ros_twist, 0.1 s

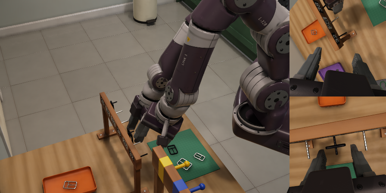R 422 237 163, 22 30 -93, 81 -59 0, 54. L 312 338 283, 38 0 -93, -91 -17 -37, 68. Base. Camera -24 962 1043, 37 -66 -65, -87 -49 0

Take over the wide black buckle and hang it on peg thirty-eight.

right_twist: {linear: {x: -0.085, y: -0.109, z: 0.007}, angular: {x: 0.00, y: 0.00, z: 0.00}}
right_gripper: {position: 0.054}
left_twist: {linear: {x: 0.000, y: 0.000, z: 0.000}, angular: {x: 0.00, y: 0.00, z: 0.00}}
left_gripper: {position: 0.068}
cmd_vel: {linear: {x: 0.000, y: 0.000}, angular: {z: 0.00}}
